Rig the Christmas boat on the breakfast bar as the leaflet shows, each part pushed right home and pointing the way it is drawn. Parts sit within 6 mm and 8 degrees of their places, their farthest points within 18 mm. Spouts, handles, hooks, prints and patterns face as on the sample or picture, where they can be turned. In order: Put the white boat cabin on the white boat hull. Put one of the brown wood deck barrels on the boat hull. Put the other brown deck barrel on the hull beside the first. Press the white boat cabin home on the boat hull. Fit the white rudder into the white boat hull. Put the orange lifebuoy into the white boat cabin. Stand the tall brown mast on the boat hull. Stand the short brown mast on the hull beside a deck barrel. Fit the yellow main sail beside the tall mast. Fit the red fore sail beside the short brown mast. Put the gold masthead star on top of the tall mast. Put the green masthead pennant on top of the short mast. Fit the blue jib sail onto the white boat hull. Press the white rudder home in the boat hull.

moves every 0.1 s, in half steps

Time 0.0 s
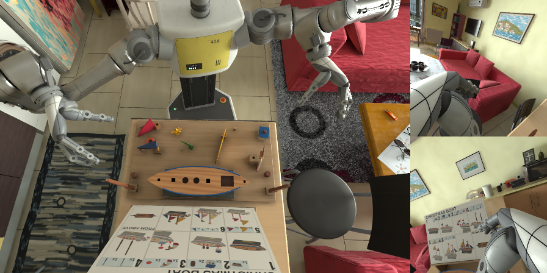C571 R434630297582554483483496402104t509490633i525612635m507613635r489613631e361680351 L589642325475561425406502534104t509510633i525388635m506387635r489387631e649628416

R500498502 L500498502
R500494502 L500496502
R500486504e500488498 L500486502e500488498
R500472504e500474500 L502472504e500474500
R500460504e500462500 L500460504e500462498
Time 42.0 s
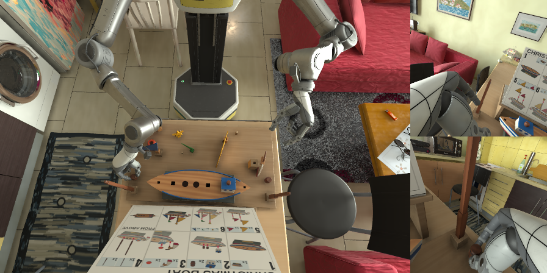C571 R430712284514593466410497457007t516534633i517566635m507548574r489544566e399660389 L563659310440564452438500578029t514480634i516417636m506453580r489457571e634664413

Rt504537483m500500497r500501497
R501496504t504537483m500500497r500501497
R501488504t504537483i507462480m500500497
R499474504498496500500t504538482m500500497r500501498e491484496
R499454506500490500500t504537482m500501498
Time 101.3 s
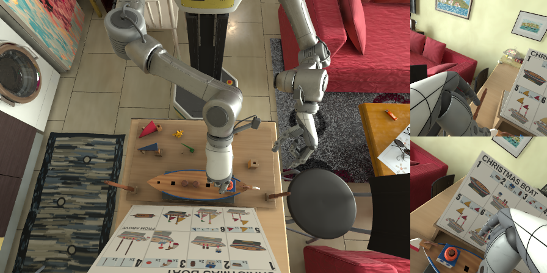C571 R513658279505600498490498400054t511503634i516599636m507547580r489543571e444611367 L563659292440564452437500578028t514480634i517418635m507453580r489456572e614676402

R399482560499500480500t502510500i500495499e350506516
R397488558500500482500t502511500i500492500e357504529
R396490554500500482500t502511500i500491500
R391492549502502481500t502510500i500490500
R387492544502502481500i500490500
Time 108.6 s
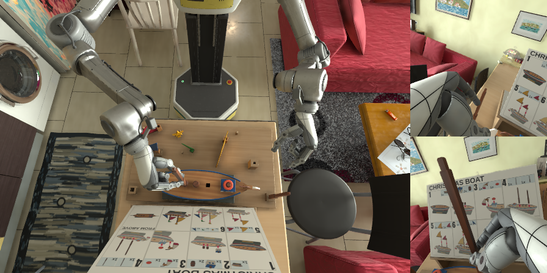C571 R486655273571569489486499401000t516537633i518556635m507548568r488547560e402626377 L563659292440564452437500578028t514480634i517418635m507453580r489456572e614676402

R592526504t504538481
R577536504t504538481e561528479
R550540504500498500500t504538481
R526538504t504538481
R507530504t504538481
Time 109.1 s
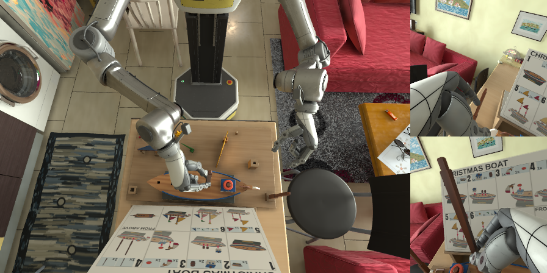C571 R504663273571569490487500401000t516537633i518556635m507548568r488547560e414633373 L563659292440564452437500578028t514480634i517418635m507453580r489456572e614676402

R501516504t504538481
Rt504538481
R499500502t504538481
Rt504538481
Rt504538481
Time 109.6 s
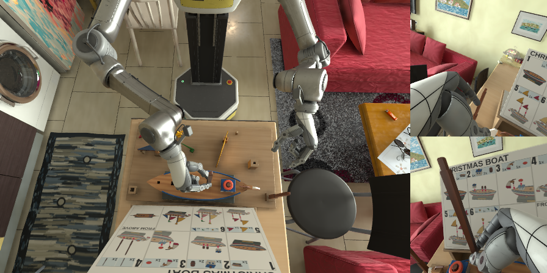C571 R504667273571569490487499401000t516537633i518556635m507548568r488547560e415635373 L563659292440564452437500578028t514480634i517418635m507453580r489456572e614676402

Rt504538481
Rt504538481
R497498503t504538481
R495498503t504538481
Rt504538481
Rt504538481
Rt504538481
Rt504538481
R497498505500502500500t504538481
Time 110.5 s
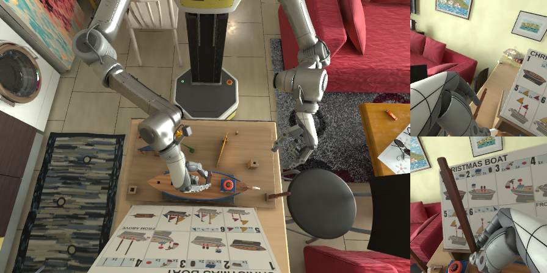C571 R504667273571569490487499401000t516537633i518556635m507548568r488547560e414635373 L563659292440564452437500578028t514480634i517418635m507453580r489456572e614676402

R497500505500504500500t504538481
R499504504500506498500t504538481
R499508506500506498500t504538481
R499512504t504538481
R499512504500502500500t504538481
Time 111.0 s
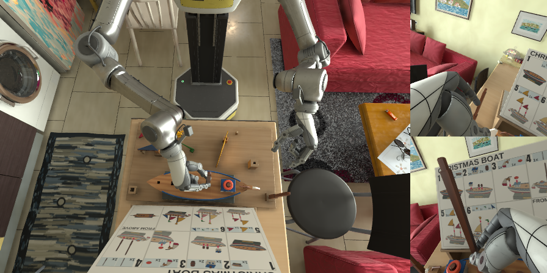C571 R504669273571569487483500401000t516537633i518556635m507548568r488547560e414638374 L563659292440564452437500578028t514480634i517418635m507453580r489456572e614676402

R499510504t504538481
R499508504t504538481
R499510502t504538481
Rt504538481
Rt504538481
Rt504538481
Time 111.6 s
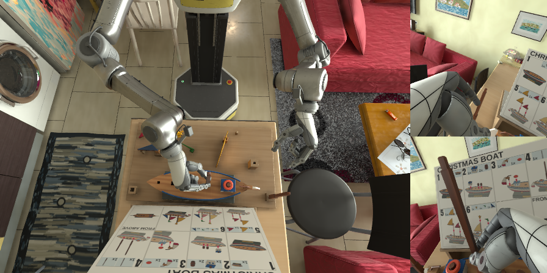C571 R504670273572569487482499402000t516537633i518556635m507548568r488547560e415640374 L563659292440564452437500578028t514480634i517418635m507453580r489456572e614676402

Rt504538481
R499512502t504538481
R499514502t504538481
R499520502t504538481
R499528502t504538481
R498536500t504538481
R500544500t504537481
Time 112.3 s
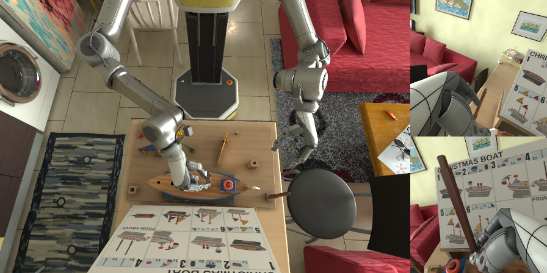C571 R504670273572568486483498402000t517538633i518557635m507548568r488547560e415641374 L563659293440564452437500578028t514480634i517418635m507453580r489456572e614676402

R500550498t504537481
R500552498t504537481
R498550499t504537481i508461475
R498546500t504537481
R498540500t504537481
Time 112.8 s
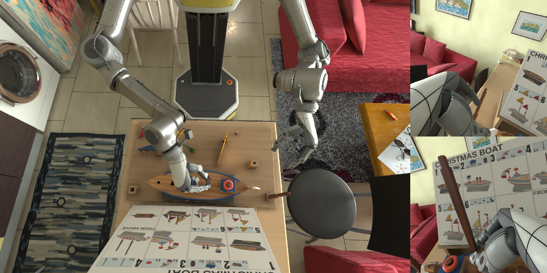C571 R504675273572568486483499402000t517538633i518557635m507548568r488547560e416643375 L563659293440564452437500578028t514480634i517418635m507453580r489456572e613676402

Rt504537481
Rt504537481
Rt504537481
Rt504537481
Rt504537481
R498534500t504537481
R498536500t504537481
R498538500t505537481
R498538500t504537481
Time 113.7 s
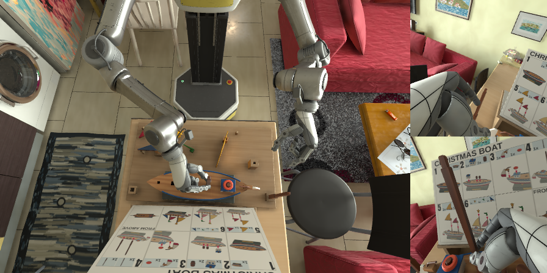C571 R504676273572568486482499402000t517538633i518557635m507548568r488547560e417644375 L563659293440564452437500578028t514480634i517418635m507453580r489456572e613676402

Rt504537481
Rt504537481
Rt504537481
Rt504537481
R499534502t502523491i504474488 Lt500498500i499502501
R499524502t500504499i500495499e504502499 Li500501500
R497514505t500499500i500500499e500496498 Lt501485497i501514498m500500498r500500498
R499502504i500500499 Lt500498500i500502500m499500500r500501500
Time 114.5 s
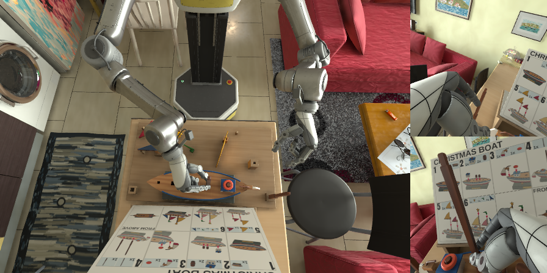C571 R504677273572568487482499402000t517538633i518559636m507548568r488547560e416643375 L563659293440564452437500578025t514478634i516420635m507453580r489456572e613676402

R498492507t500499500i500500499 Lm500500501r500500501
R498490509t500499500 Lt499506501r500500501
R496488507t500497500i500503500
R491484506t499493500i499510499m500500502r500498504
R485476508t498491501i498515499m500499508r501497507 L500496502500502498500
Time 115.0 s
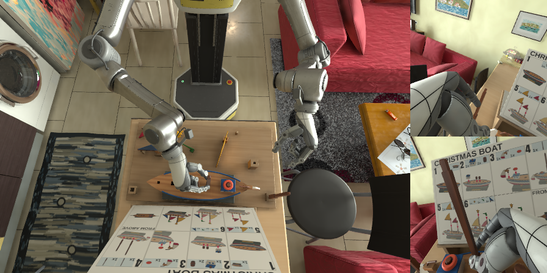C571 R503674273571569487482500402007t516533633i518564635m507548568r488546561e414642375 L563659292440564452437500578023t514477634i516421635m507453580r489457572e614676402

R477468508500502500500t498490501i498514500m500499505r501497507 L507492494500506498500
R466462511500506498500t498490500i499510500m500498505r500499506 L516490482500514498500
R447462517500512498500t499491500i500507500m500498504r500500504 L530494464501524498500
R431466527500516498500t499495500m500500505r500500503e442494524 L542504444501532498500
R414472534500520498500t500499500m500501504e434500533 L545520433499536496500
